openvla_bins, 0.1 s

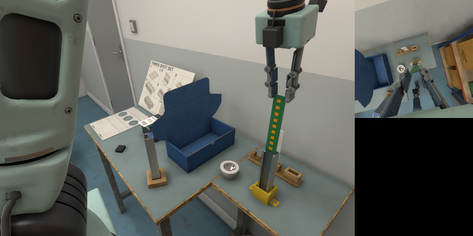R 251 -66 502, 25 77 59, 60 35 -72, 30. Base. Camera 602, -9 -86 -51

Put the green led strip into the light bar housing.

128 130 130 128 128 128 0 128 128 128
